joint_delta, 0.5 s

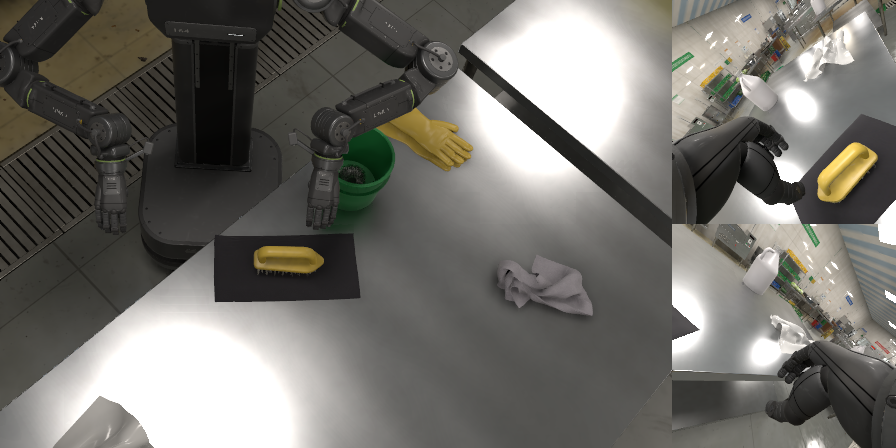R joints 30 48 -48 125 16 -73 55, 500 -169 161, 20 1 -98, 98 9 20, 32, tips 13 17 104, 18 62 105, 3 62 105, -11 62 102, -23 64 92. L joints 47 66 -53 128 42 -71 55, 489 235 225, 9 -1 -100, -99 8 -9, 44, tips 13 -11 104, 17 -68 105, 3 -67 105, -10 -68 102, -23 -70 92. Torso joints 791. Camera 1313 61 1811, -45 13 -89, 1 99 13

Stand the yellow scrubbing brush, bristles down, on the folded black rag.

done
